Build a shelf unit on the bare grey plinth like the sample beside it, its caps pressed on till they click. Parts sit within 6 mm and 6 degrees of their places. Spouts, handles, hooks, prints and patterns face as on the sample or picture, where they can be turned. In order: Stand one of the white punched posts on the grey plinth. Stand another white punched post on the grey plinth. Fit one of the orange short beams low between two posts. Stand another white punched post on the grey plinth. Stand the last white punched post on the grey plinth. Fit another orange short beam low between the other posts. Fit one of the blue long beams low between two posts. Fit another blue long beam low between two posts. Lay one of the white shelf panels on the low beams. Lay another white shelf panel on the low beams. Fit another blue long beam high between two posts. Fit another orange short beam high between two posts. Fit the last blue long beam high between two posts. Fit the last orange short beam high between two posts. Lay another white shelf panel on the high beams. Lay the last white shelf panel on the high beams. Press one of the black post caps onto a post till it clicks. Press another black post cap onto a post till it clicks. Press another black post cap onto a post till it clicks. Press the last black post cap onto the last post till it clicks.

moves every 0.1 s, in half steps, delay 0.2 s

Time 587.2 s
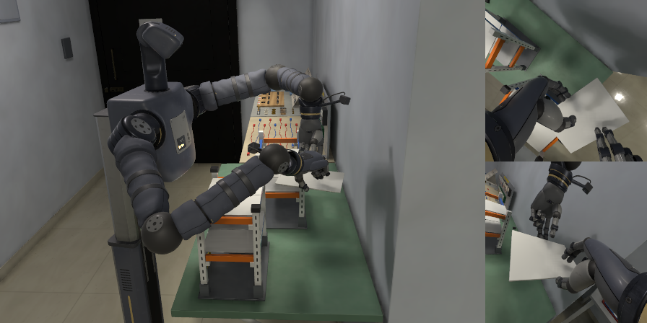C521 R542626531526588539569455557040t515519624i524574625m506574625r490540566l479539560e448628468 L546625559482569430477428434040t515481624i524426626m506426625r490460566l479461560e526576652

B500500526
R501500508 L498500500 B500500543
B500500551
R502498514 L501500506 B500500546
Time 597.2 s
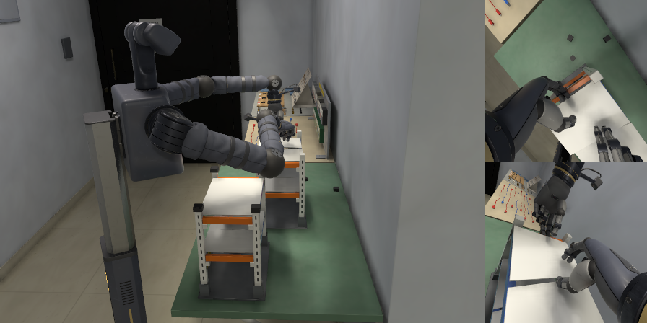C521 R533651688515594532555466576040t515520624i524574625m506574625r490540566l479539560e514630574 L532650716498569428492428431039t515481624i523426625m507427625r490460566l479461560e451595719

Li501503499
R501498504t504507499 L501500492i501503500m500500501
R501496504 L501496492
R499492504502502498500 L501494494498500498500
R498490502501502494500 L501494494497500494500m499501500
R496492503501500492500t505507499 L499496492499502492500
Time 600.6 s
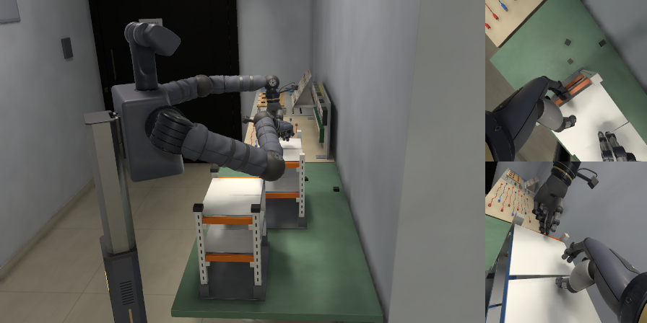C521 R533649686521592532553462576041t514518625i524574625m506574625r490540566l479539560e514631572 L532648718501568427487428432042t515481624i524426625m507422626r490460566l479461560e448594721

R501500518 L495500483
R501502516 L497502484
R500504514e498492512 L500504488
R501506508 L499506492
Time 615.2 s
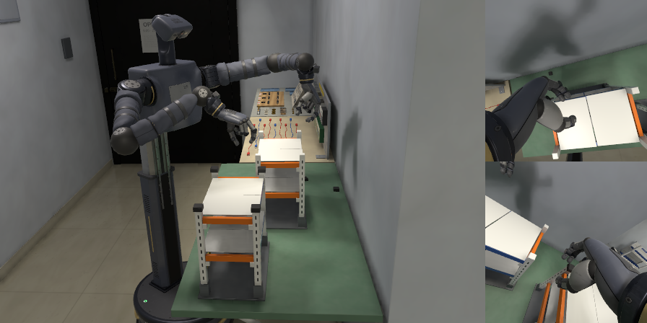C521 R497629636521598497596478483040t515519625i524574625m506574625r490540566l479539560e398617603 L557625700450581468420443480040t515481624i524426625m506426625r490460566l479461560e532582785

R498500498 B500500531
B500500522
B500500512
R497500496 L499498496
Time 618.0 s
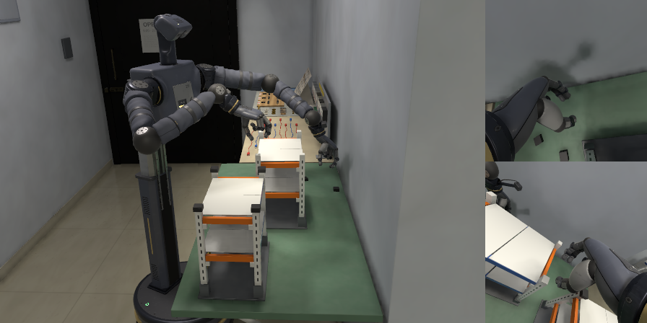C521 R507629646522598500597478494040t515519625i524574625m506574625r490540566l479539560e412617603 L588697724479592468405473485040t515481624i524426625m506426625r490460566l479461560e526612792

L505554503
L500534500499500496500
L500518500
L500508500
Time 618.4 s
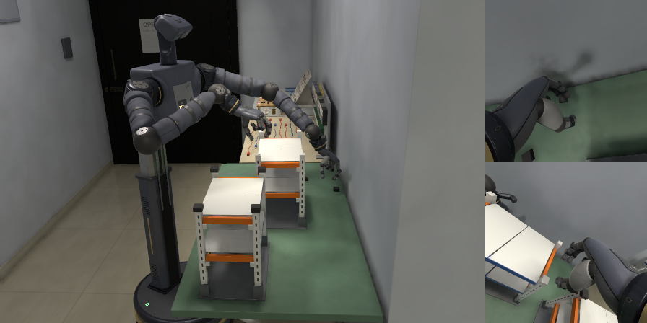C521 R507629646522598500597478494040t515519625i524574625m506574625r490540566l479539560e412617603 L590709724483593468404478486040t515481624i524426625m506426625r490460566l479461560e525619787

L500502500
hold
hold
Lt505498501i500496500m500499500
Lt529484498i501480500m500487503r500501505l500500501
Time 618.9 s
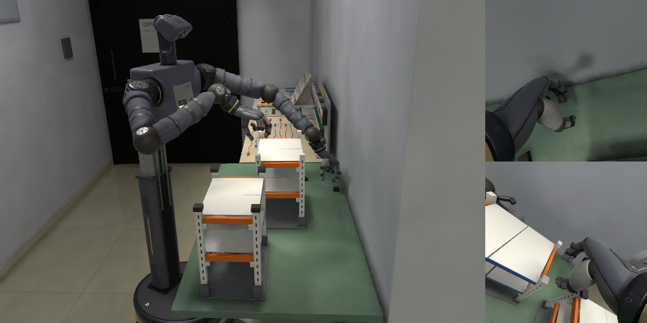C521 R507629646522598500597478494040t515519625i524574625m506574625r490540566l479539560e412617603 L590710724484593468403478486040t515481624i524426625m506426625r490460566l479461560e525620787

Lt549463486i502459493m500462501r498491535l500500514
Lt546445468i503444477m499441490r494448553l492478540
Lt518438457i501458477m498443479r492404529l482436536
Lt492450463m498468483r494413498l478423510
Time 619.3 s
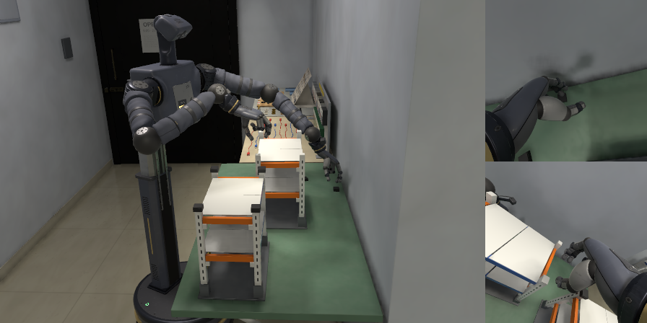C521 R507629646522598500597478494040t515519625i524574625m506574625r490540566l479539560e412617603 L590710724484593468403478486047t565446611i526383618m506386626r488448606l479459580e525620787

Li500489491m499488490r499453482l488445488
Lt490490493i501495496m500493494l498481489
Lt498504507i502501501m500513506r501508505
Lt493512514i502508506m500569508r504555517l504523512
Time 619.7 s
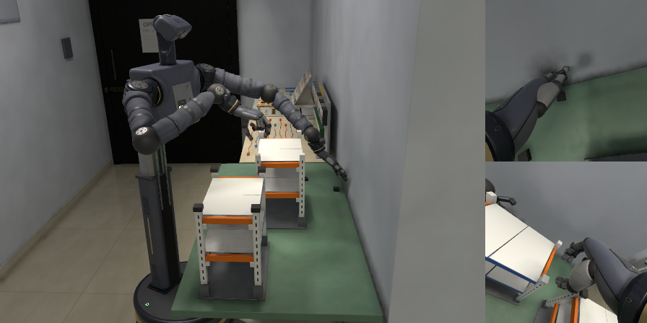C521 R507629646522598500597478494040t515519625i524574625m506574625r490540566l479539560e412617603 L589711724483593468404477486019t558398575i526367607m504360614r482361604l459384592e525620787

Lt485518516i503519512m501598473r507594489l513564505
Lt477518511i501516510m501574442r506583449l517575472
Lt484511505i501510506m501528446r505541444l512550455
Lt492506502i501506503l507514464
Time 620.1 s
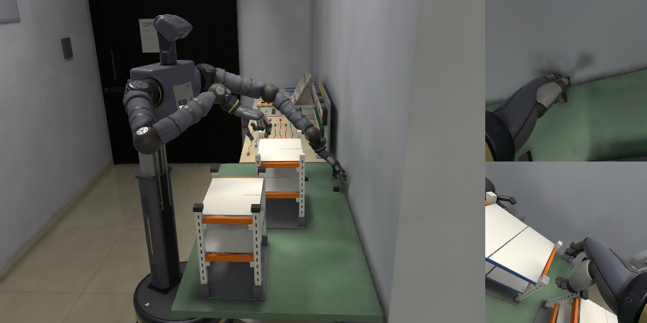C521 R507629646522598500597478494040t515519625i524574625m506574625r490540566l479539560e412617603 L590710725483593468403478486000t542415593i528384619m505457589r489457594l471450594e525620787

Lt497502500l503500486
Lt498503500i500503501m500500498r500499494l501499494
L500506500l500499496
L500514498t500501501r500499497l500500498
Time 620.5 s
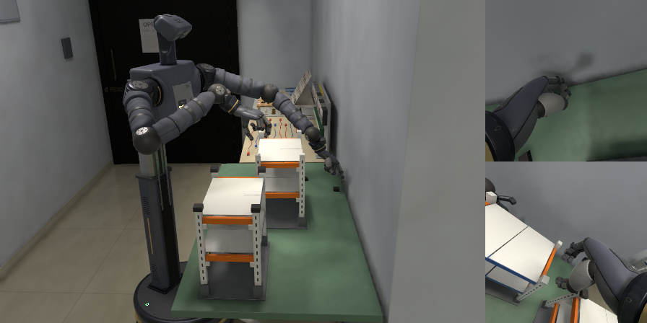C521 R507629646522598500597478494040t515519625i524574625m506574625r490540566l479539560e412617603 L590710724484593468403478486000t533421594i529390621m505460564r490463561l478463557e525620787

L498526498l500500499
L497540496
L500548498
L500544498
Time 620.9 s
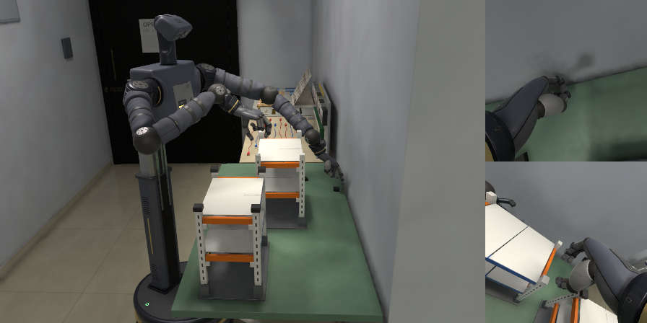C521 R507629646522598500597478494040t515519625i524574625m506574625r490540566l479539560e412617603 L590716724483593468403478486000t533422595i529390621m505460564r490462559l478463555e524624784

L500534502
L500522502
L500510500
hold
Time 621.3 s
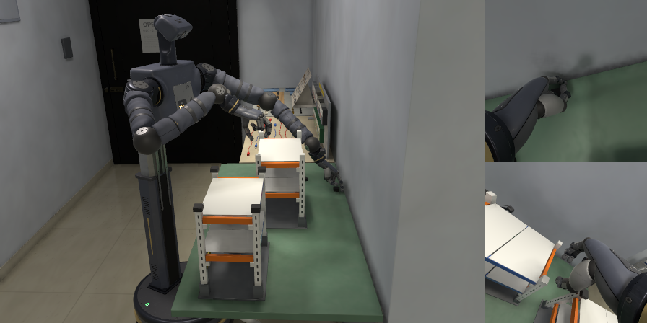C521 R507629646522598500597478494040t515519625i524574625m506574625r490540566l479539560e412617603 L590724724483593468403478486000t533422595i529390621m505460564r490462559l478463555e522629780

hold
L497500505
L493500509e503490508
L488500516
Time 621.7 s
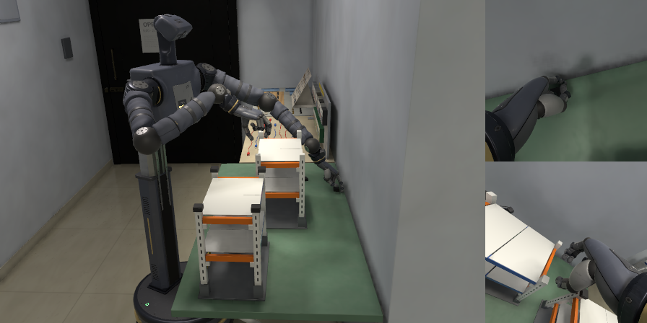C521 R507629646522598500597478494040t515519625i524574625m506574625r490540566l479539560e412617603 L589724724484593468403478486000t533422595i529390621m505460564r490462559l478463555e522629780

L484500517
L486500514
L490500512
hold
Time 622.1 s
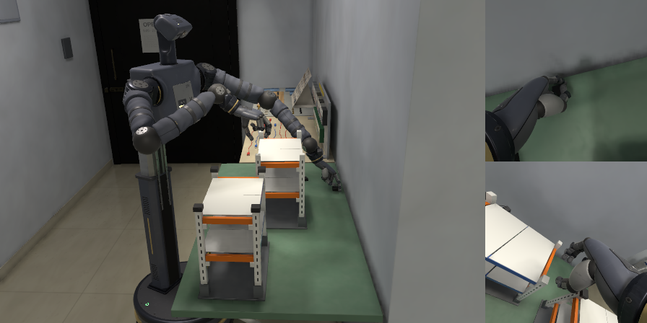C521 R507629646522598500597478494040t515519625i524574625m506574625r490540566l479539560e412617603 L587724727484593468403478486000t533422595i529390621m505460564r490462559l478463555e523627784

L498500502
hold
hold
L497500505
L494500511i500501500
